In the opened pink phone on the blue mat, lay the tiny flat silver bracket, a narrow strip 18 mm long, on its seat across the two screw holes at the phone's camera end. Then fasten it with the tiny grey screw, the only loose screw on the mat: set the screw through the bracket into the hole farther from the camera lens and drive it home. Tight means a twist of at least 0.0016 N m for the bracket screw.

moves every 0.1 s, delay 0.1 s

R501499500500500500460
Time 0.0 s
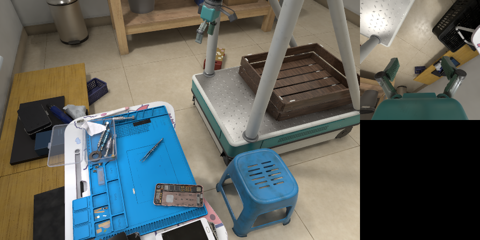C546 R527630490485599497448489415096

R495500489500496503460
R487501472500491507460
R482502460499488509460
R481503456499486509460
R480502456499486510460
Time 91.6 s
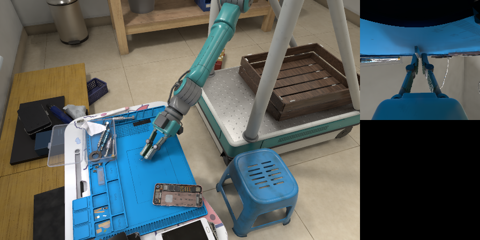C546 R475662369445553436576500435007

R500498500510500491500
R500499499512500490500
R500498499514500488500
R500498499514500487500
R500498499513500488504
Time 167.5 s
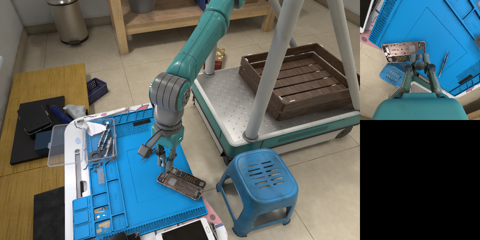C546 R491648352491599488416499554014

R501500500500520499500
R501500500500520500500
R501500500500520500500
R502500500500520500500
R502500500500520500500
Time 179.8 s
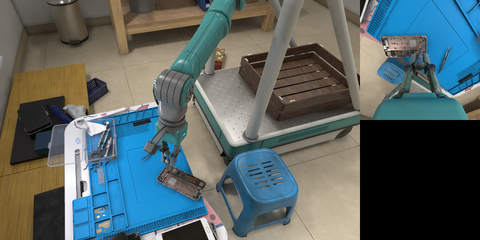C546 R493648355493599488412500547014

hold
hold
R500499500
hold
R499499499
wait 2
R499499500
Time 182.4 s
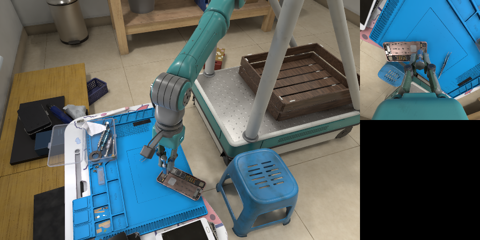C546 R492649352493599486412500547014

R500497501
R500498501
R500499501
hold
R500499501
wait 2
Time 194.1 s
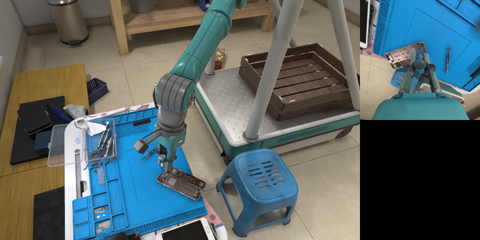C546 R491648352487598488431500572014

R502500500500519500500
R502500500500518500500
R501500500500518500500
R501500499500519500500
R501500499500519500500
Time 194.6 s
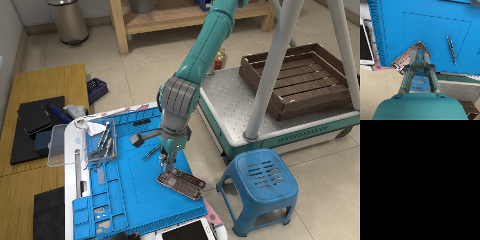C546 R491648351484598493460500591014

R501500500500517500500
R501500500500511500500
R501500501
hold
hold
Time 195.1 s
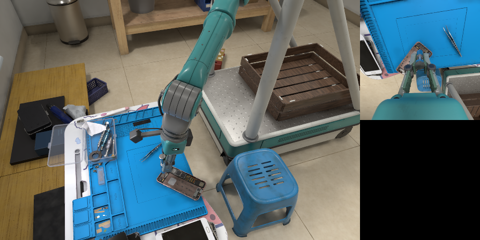C546 R492648351482598497479499598014

R501500501500508499500
R501500500500515499500
R502500499500518500500
R502500500500518500500
R501500500500518500500
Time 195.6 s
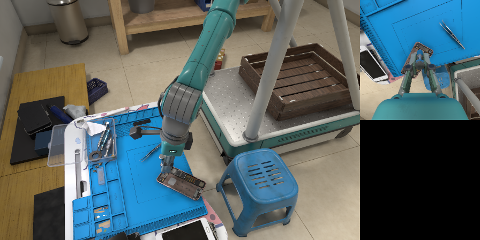C546 R492648350482598501500500600014

R501500500500518500500
R501500500500518500500
R501500500499518500500
R500500500499518500500
R500500500500517500500
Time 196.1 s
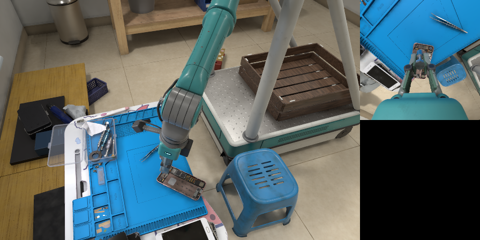C546 R492648350483598506533500594014

R501500501500511499500
R501500501
hold
R501500501500500500500
hold
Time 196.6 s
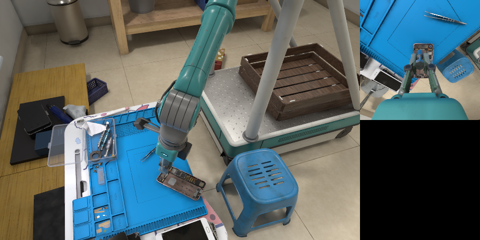C546 R492648349484598508545500589014

R501498501
R501496502500496500500
R501496502500478500500
R502497503500459500500
R501498504499451500500
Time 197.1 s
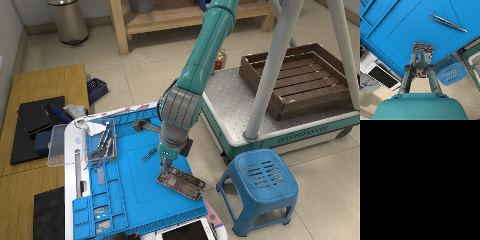C546 R492648350483598505524499597014

R500498504499449500500
R500498503500449500500
R500499503500449500500
R499499503500448500500
R499499503500452500500
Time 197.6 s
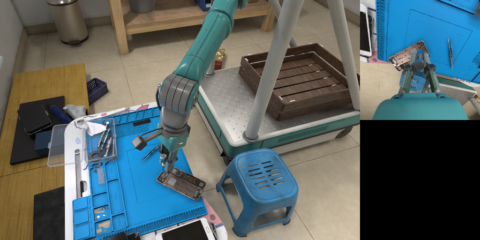C546 R492648351487599489434500575014

R499499501500470500500
R500500501
R500499501500498500500
R501499501
hold
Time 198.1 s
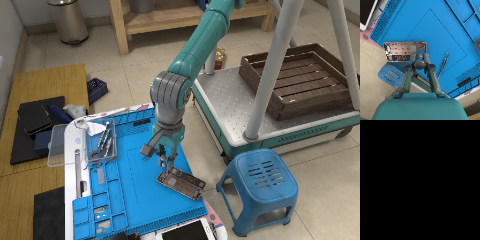C546 R491648352492599485411500547014

hold
hold
R500499500
R500500500
R500500501
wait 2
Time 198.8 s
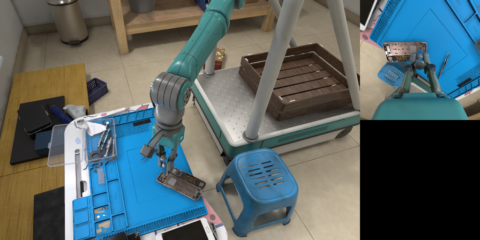C546 R491648352492599485412500547014

R501499502
R502499503
R502499503
R502499503
R501499503
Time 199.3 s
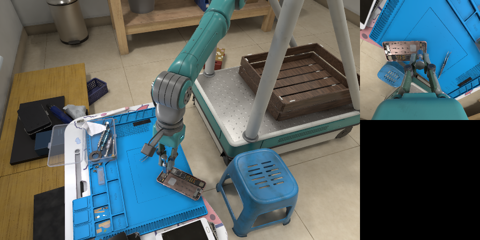C546 R492648352492598485412500547014

R501499503
R502499503
R502499503
R502499503
hold
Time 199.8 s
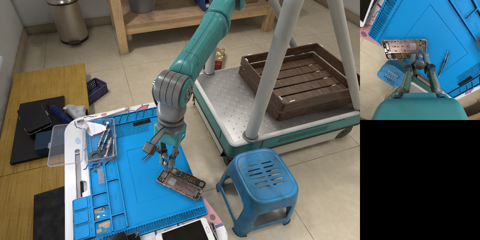C546 R492648354492599485412500547014

R501499502
hold
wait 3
R500499501
hold
hold
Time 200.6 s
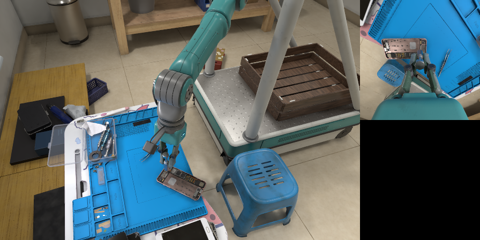C546 R493648354492599485412500547014

hold
R500499501
hold
hold
hold
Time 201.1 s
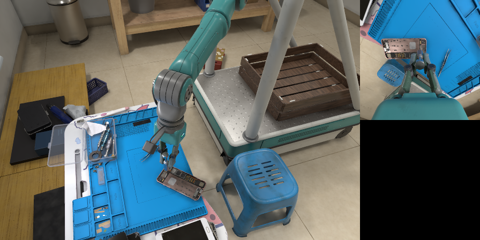C546 R492648354492599485412500547014

R501497501
R500496500500498500500
R498496498500486500500
R495496496500473500500
R493497495500466500500
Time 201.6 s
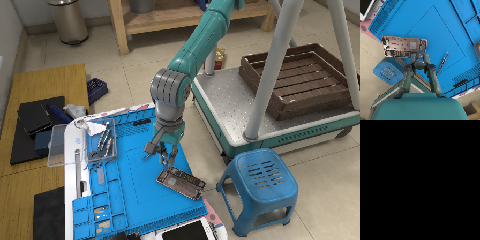C546 R492648354494599484406500533014

R494498496500468500500
R496499498499480500500
hold
R500499501
hold
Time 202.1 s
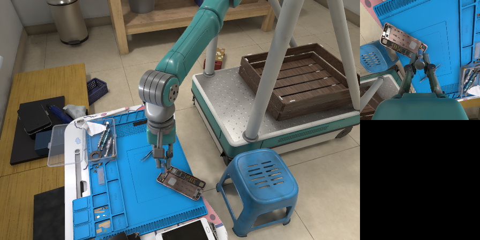C546 R489648352501598483400500496014

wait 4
R501499500
R501500500
hold
hold
R501499501500507500500
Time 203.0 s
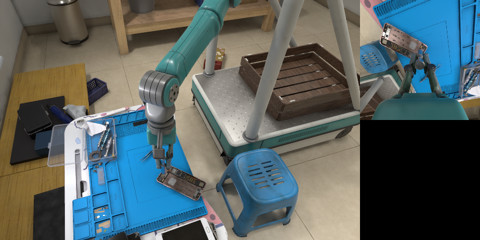C546 R490648352501598483400500497014

R502500501500515500500
R502500501500518500500
R502500502500519500500
R502500502500519500500
R502500501501518500500
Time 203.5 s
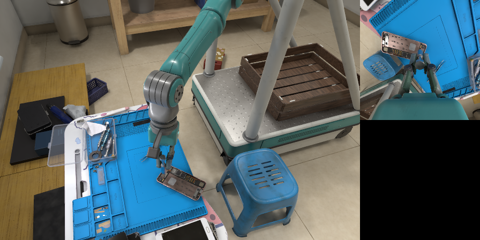C546 R490648352496598483402500521014

R502500501501518500500
R502500501500519500500
R502500501500519500500
R502500501500517500500
R501500501500511500500
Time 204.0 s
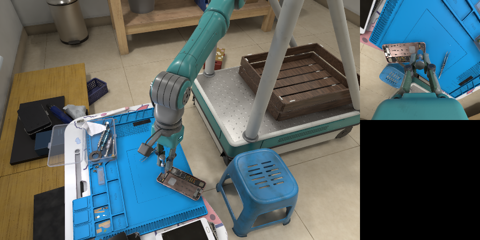C546 R491648352491598485416500554014

hold
hold
R501500501500508500500
R501500501500515500500
R501500501500518500500
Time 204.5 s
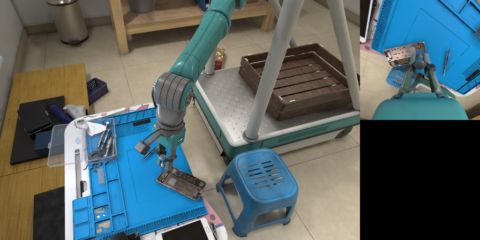C546 R491648352489598486422500563014

R501500501500519500500
R502500500500519500500
R502500500500518500500
R501500500500518500500
R501500500500519500500
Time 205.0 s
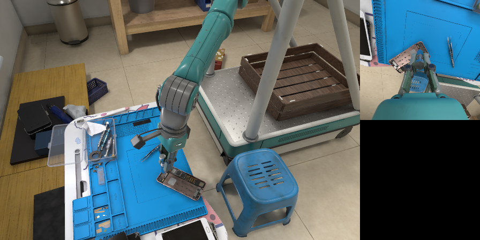C546 R491648351485598491450500587014

R501500500500519500500
R501500500500517500500
R501500501500511499500
hold
hold
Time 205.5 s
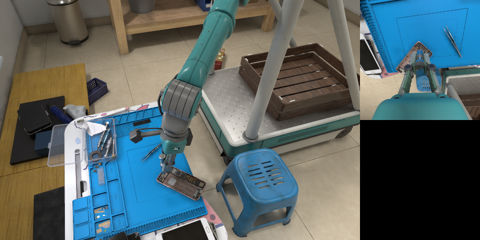C546 R492648351483598496479500598014

R501500501500507500500
R501501501500515500500
R501501500501518500500
R501501500501518500500
R501501501500518500500
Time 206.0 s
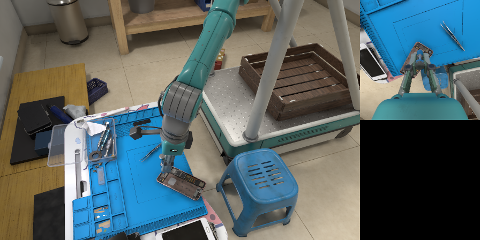C546 R492648350482598500497500600014

R501501501499518500500
R501501501500518500500
R501500501500518499500
R500500501500518499500
R500500501500517500500
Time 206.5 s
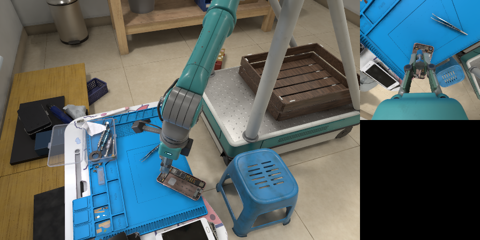C546 R492648350483598505530500595014

R501500501500511500500
hold
hold
R501497502500498500500
R501493502500496500500
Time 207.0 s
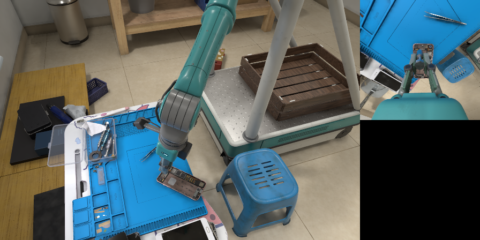C546 R492648349484598508545500589014

R500490503500488500500
R500491505500479500500
R501493506500475500500
R501494505500475500500
R500494505500475500500
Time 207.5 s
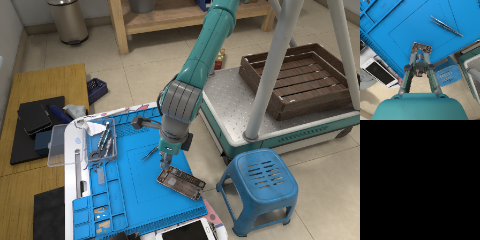C546 R492645351483598504519500598014

R500494506500477500500
R500495504500486500500
hold
hold
hold
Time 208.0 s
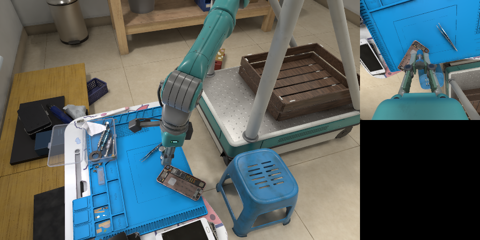C546 R492643353483598498488500599014

R499496506500487499500
R497493512501474498500
R495493515501469498500
R495493514501469499500
R495493514501469499500
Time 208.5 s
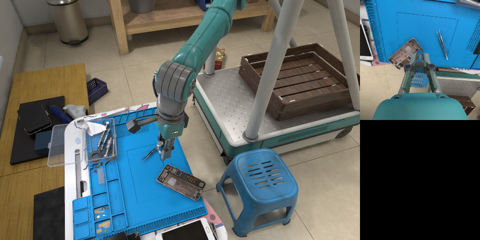C546 R490641357487599494452499588014

R494493514502469498500
R494493514502469498500
R493493515502469498500
R492494516503470499500
R491495518504470500500
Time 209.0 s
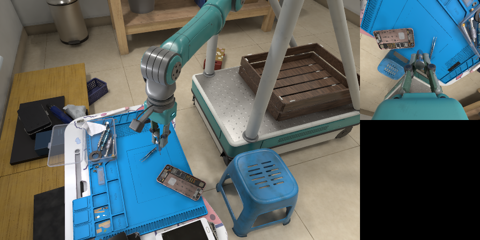C546 R486638365495599491412499547014

R490496519506470500500
R489497520508470501500
R488497520508470501500
R488497521508470502500
R488497521508470502500
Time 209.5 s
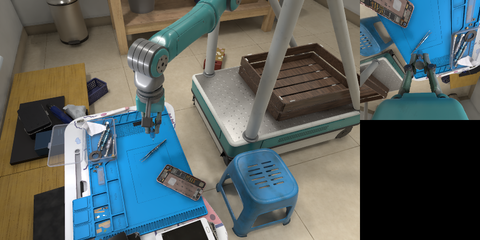C546 R480637375496600501400496492014

R488498522508470502500
R487498521508470501500
R487499521508470502500
R487500522508471505500
R487500523508472509500
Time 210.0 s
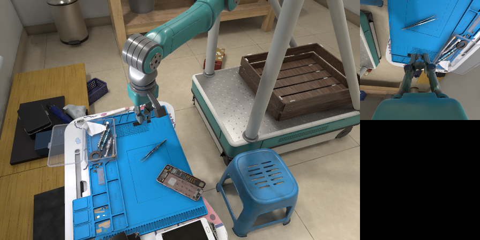C546 R473637387489599512421498439014

R486501524508473512500
R486502524508474515500
R486504524508474516500
R486504524507474516500
R486504524507474516500
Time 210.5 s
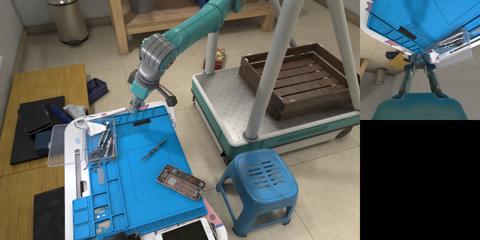C546 R465639400459590513461496408014

R486506522507475516500
R486509518505478517500
R487511515502481519500
R488514511500484519500
R488517507499487519500
